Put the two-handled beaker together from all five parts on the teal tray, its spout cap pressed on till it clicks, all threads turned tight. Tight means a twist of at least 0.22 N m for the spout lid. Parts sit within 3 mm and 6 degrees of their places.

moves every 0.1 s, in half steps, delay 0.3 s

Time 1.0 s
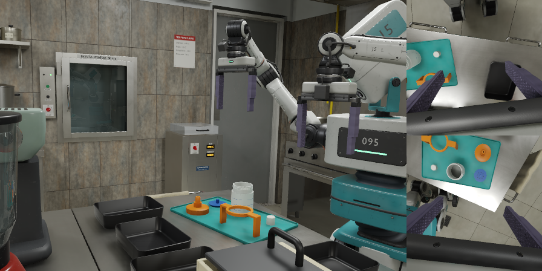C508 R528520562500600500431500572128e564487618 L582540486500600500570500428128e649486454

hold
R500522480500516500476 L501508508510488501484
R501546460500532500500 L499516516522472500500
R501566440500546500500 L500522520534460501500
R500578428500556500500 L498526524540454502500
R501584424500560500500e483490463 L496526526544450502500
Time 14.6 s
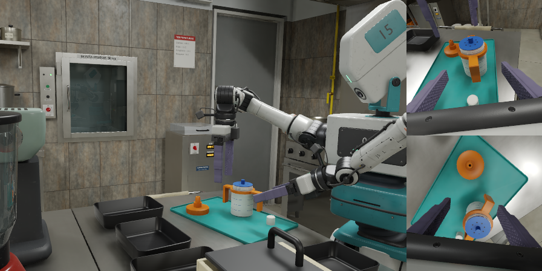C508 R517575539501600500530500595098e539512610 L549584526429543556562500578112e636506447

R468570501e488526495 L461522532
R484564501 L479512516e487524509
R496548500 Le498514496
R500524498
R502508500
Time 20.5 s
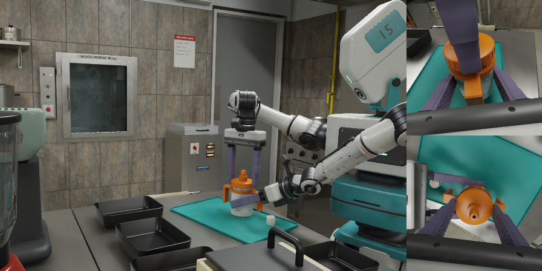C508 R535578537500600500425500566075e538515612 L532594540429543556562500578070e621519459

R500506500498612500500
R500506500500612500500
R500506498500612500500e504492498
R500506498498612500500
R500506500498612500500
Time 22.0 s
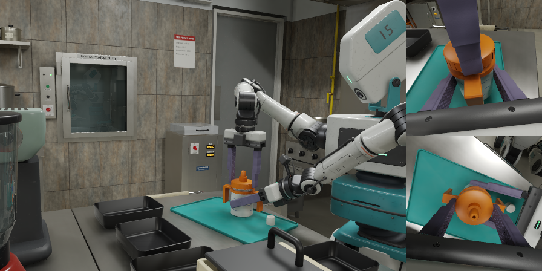C508 R535579537500600500575500434075e544503612 L532594540429543556562500578070e621519459

R500506500500610500500
R500506500500612500500
R500506500500612500500
R500506500500612500500e519474486
R500506500500612500500e509490493
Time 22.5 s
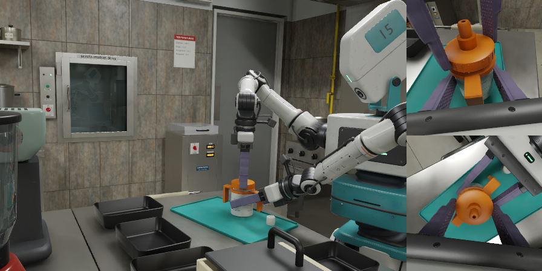C508 R535579537500600500481500402075e549496610 L532594540429543556562500578070e621519459

R500506500500604500512
R500506500500564500500
R500506500500524500500
hold
R498500500500492500500
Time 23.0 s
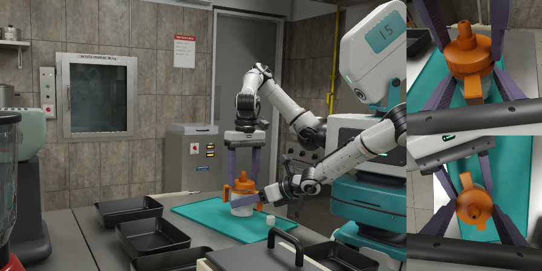C508 R535579537500600500407500464076e555488606 L532594540429543556562500578070e621519459

R500498500500454500500e483520514
R500500500500412500500
R500502500500394500500
R500500500500390500500
R500498500500390500500
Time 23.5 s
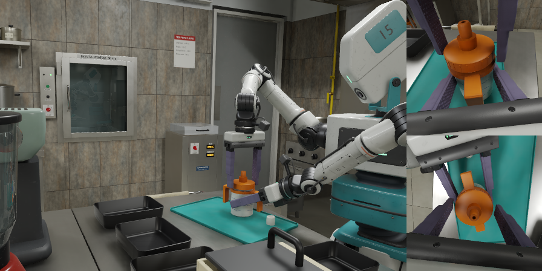C508 R535580537500600500417500444087e553490607 L532594540429543556562500578070e621519459

R500500500500390500500
R500500500500390500500e481534512
R500500500500390500500
R500500500500390500500
R500500500500390500500
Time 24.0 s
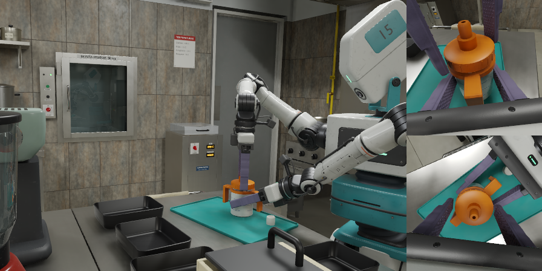C508 R535580537500600500507500400087e547498610 L532594540429543556562500578070e621519459

R500502502500390500500
R500500500500392500500e486526505
R500500500500392500500
R500500500500390500500
R500500500500390500500
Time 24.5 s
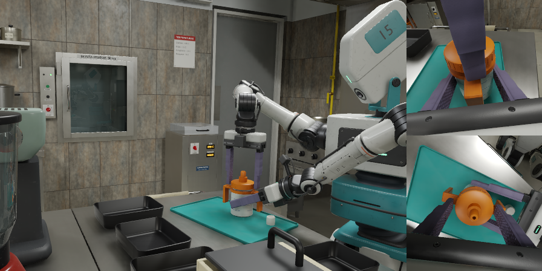C508 R535580537500600500594500465087e542507612 L532594540429543556562500578070e621519459

R500500500500390500500
R500500500502390500500
R500500500502390500500e490516499
R500500498500390500500
R500502500500398498482
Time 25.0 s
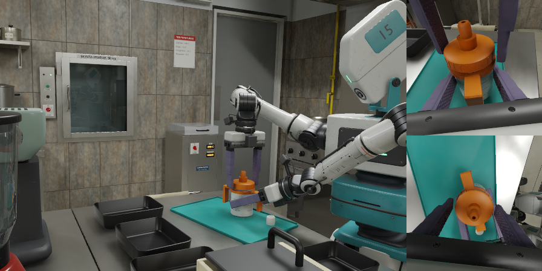C508 R535580537500600500583501556087e541510613 L532594540429543556562500578070e621519459

R500502500500436500500
R500500500500478500500
hold
hold
hold
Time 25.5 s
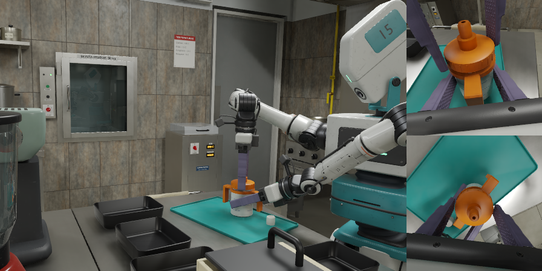C508 R535580537500600500517500599075e539513613 L532594540429543556562500578070e621519459

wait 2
R500500500500546500500
R500500500500594500500e504492498
R500500500500610500500
R500500500500610500500
R500500500500610500500e504490498
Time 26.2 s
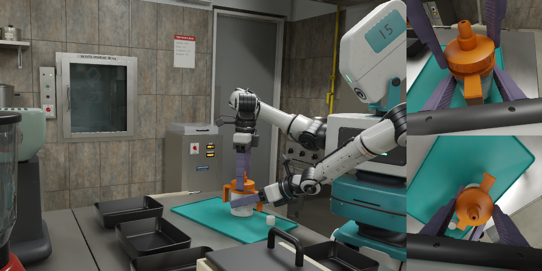C508 R535580537500600500540500591075e540513613 L532594540429543556562500578070e621519458

R500500500500610500500
R500500500500610500500
R500500500498610500500
R500500500498610500500
R500500500500610500500e508486497
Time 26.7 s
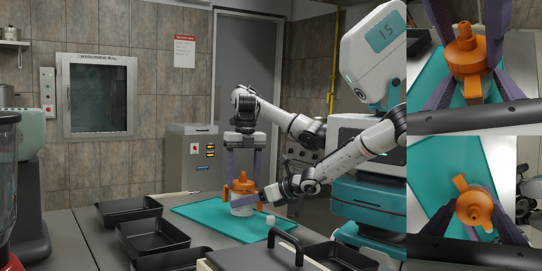C508 R535580537500600500599500511075e541509612 L532594540429543556562500578070e621519459

R500500500500610500500
R500500500500610500500
R500500500500610500500
R500500500500610500500e512478495
R500500500500610500500
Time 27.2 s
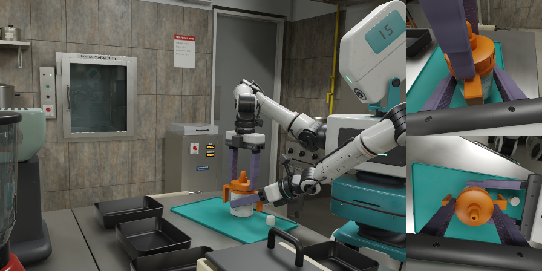C508 R535580537500600500550500414075e544503611 L532594540429543556562500578070e621519459

R500500500500610500500
R500500500500610502500
R500500500500610502500e519472490
R500500500500610500500
R500500500500602500512
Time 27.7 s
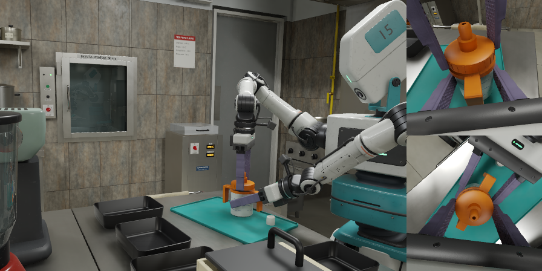C508 R535581537500600500450500413075e549495609 L532594540429543556562500578070e621519459

R500500500500562502500
R500500500500522502500
hold
hold
hold
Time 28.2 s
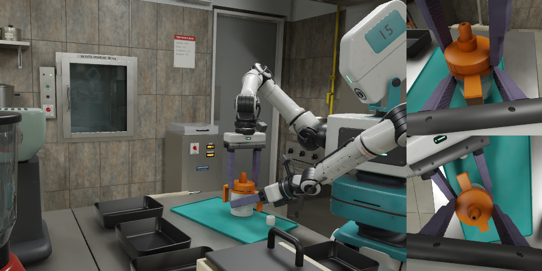C508 R535581537500600500406500466087e553489606 L532594540429542556562500578070e621520458

R500500500500490500500
R500500500500452500500
R500500500500412500500
R500500500500394500500
R500500500500390500500e473538516
R500500500500390500500
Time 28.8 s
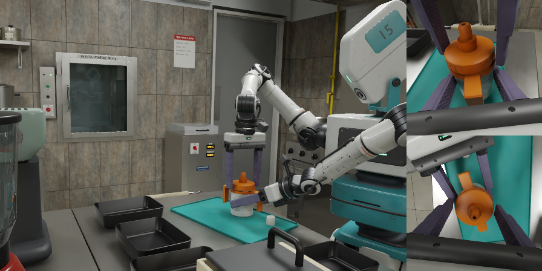C508 R535581537500600500417500444087e551492608 L532594540429543556562500578070e621519459

R500502500500390500500
R500500500500390500500
R500500502500390500500e484530505
R500500500500392500500
R500500500500392500500
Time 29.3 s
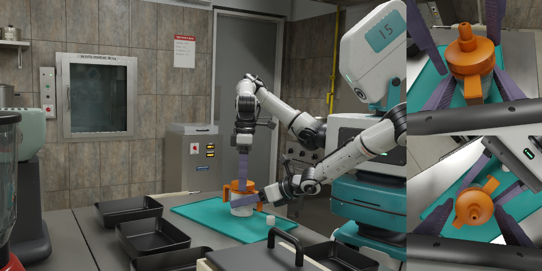C508 R535581537500600500496500400087e546500611 L532594540429543556562500578070e621519459

R500500500500390500500
R500500500500390500500e488522503
R500500500500390500500
R500500500500390500500
R498500500500390500500
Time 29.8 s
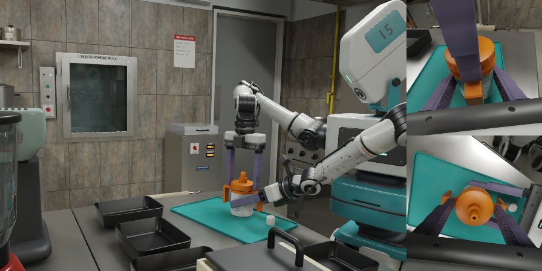C508 R535581537500600500585500447087e543506612 L532594540429543556562500578070e621519459

R500500500500390500500e492518501
R500500500500390500500
R500500500500398500482
R500500500500436500500
R500500500
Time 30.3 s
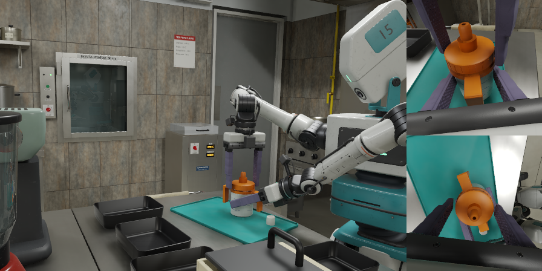C508 R535581537500600500588500547087e540511613 L532594540429543556562500578070e621519459

hold
hold
hold
hold
hold
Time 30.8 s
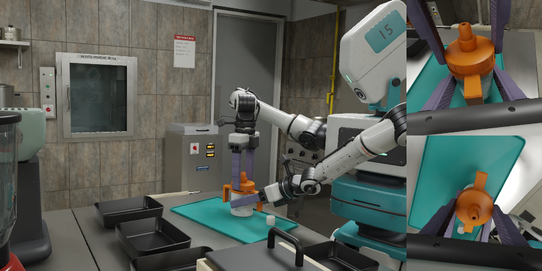C508 R535581537500600500556500583075e540512613 L532594540429543556562500578070e621519459

R500500500500540500500
R500500500500582500500e502494498
R500500500500596500500
R500502500500596500500
R500500500500596500500
R500500500500596500500e504492496
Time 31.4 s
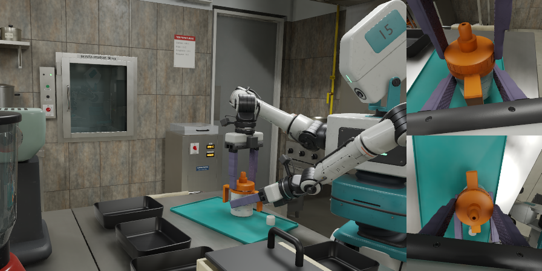C508 R535581537500600500584500555075e540511613 L532594540429543557562500578070e621519458

R500500500500596500500
R500500500500596500500
R500500500500596500500
R500500500500598500500
R500500500500598500500e508486497
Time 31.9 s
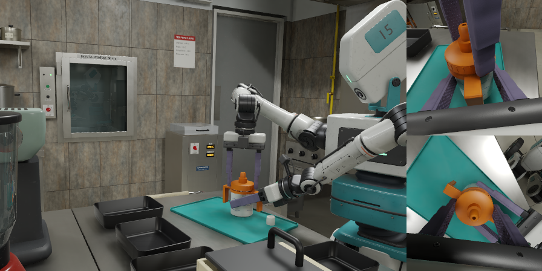C508 R535581537500600500595500467075e542508612 L532594540429543556562500578070e621519459

R500500500500596500500
R498500500500596500500
R498500500500594500500
R498500500500582500500
R500500500500568500500e508488497
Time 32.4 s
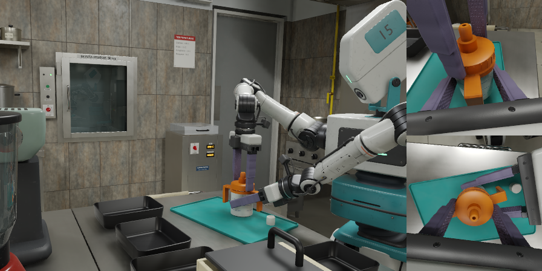C508 R535581537500600500531500405075e544503611 L532594540429543556562500578070e621519459

R500500500500554500500
R500500500500542500500
R500500500500532500500
R498500500500524500500
hold
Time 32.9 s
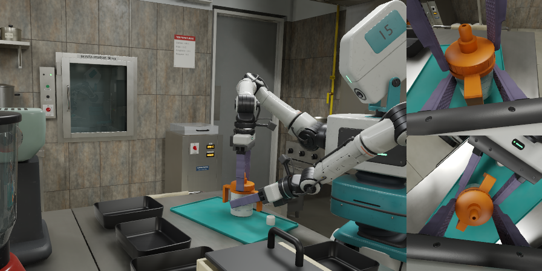C508 R535581537500600500466500406075e547498610 L532594540429543556562500578070e621519459

hold
hold
R498500500498510502500
R498500500498516502500
R498500500
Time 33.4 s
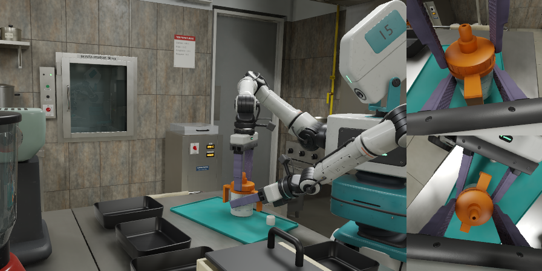C508 R535581537501600500454501411075e548497609 L532594540430543557563500577070e621520458

R498500500500508500500
hold
hold
R498500500500506500519 L498500498500494500534
hold
hold
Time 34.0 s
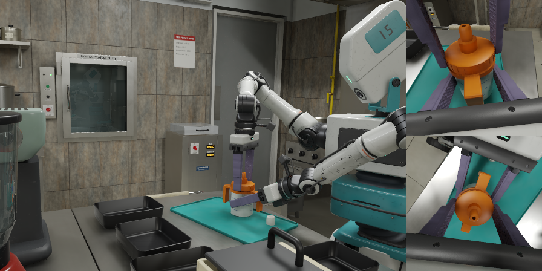C508 R535581538500600500450500414075e548496609 L532594540431543558564500576070e622521457

hold
hold
hold
hold
hold
L519490484
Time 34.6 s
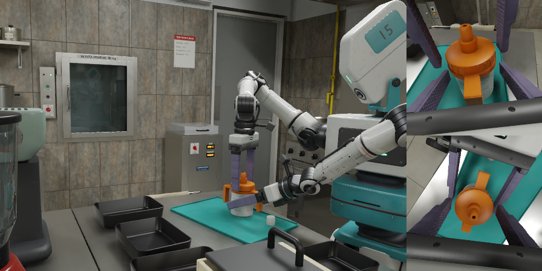C508 R535581538500600500448500415094e548496609 L532594540429543557563500578104e621519459

L537476469
L554464455e544456456
L566458448e558452449
L569450444e569452444
R500496500 L567442444e580454445
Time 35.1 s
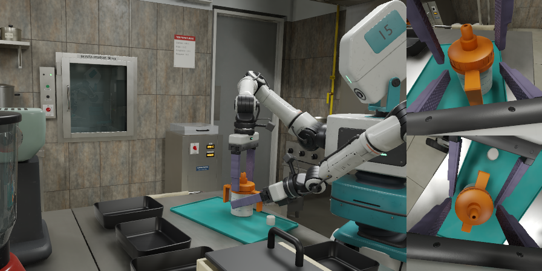C508 R535581538500600500447500415094e548496609 L536592536429543556562500578104e624516455

R506474501 L562438450e584458449
R516452497498502500460 L556440455e584466454
R541456464493510493460 L547448462e577474463
R566478430489518485460 L536460471
R573512415488522483500 L519478484
